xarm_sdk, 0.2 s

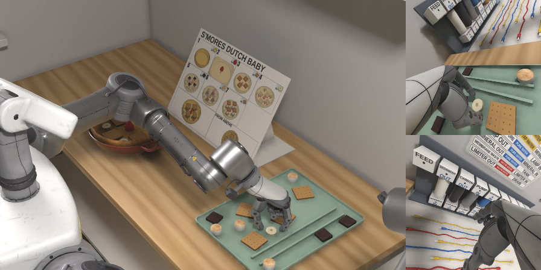R 714 -410 237, 0 0 -100, 97 -26 0, 104, tips 9 -10 133, 25 112 135, 7 113 135, -11 113 131. L 652 48 28, 0 0 -100, -84 55 0, 22, tips 14 -24 134, 16 -78 136, 7 -47 80, -10 -43 71. Base. Camera -81 -942 1163, 39 72 -57, 87 -48 -1
right.set_servo_cartesian([713.7, -410.0, 236.8, -179.8, -0.1, 75.1])
right.set_gripper_position(850)
right.move_thumb(8.8, -10.0, 133.1)
right.move_index(24.9, 112.2, 134.9)
right.move_middle(6.5, 112.7, 135.3)
right.move_ring(-11.4, 113.1, 131.3)
left.set_servo_cartesian([652.0, 48.2, 28.0, 179.8, 0.0, -123.0])
left.set_gripper_position(183)
left.move_thumb(14.2, -23.9, 134.2)
left.move_index(16.5, -77.8, 135.6)
left.move_middle(7.0, -47.0, 80.3)
left.move_ring(-10.4, -43.0, 71.4)
base.move(0.0, 0.0, 0.0)

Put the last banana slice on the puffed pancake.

right.set_servo_cartesian([713.5, -409.9, 237.0, -179.8, -0.1, 75.1])
left.set_servo_cartesian([652.3, 47.9, 20.0, 179.9, 0.2, -123.1])
left.set_gripper_position(180)
left.move_thumb(14.4, -24.4, 134.3)
left.move_index(16.4, -77.9, 135.6)
left.move_middle(6.9, -47.0, 80.3)
left.move_ring(-10.4, -43.0, 71.5)
